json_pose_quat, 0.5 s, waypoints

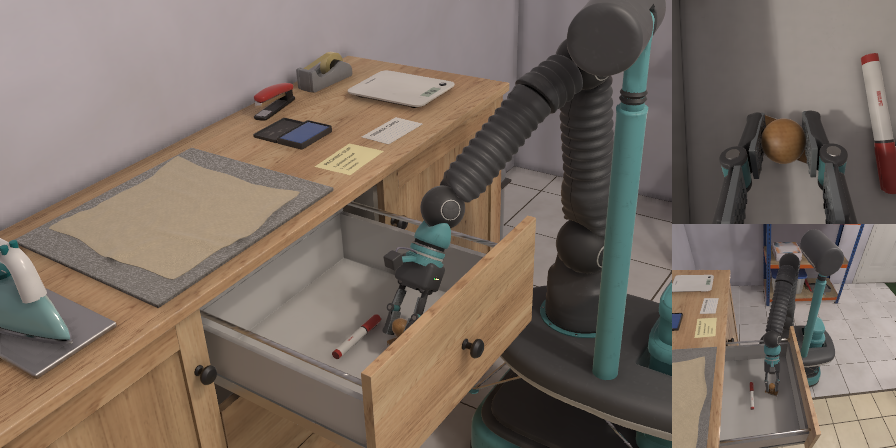R 201 497 58, 5 59 -81, 100 -8 0, 29. Camera -501 1481 974, 56 -66 -49, -79 -61 -8
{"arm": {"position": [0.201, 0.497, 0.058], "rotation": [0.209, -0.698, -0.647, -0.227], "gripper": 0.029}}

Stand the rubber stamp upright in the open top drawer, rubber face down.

{"arm": {"position": [0.201, 0.497, 0.055], "gripper": 0.000}}
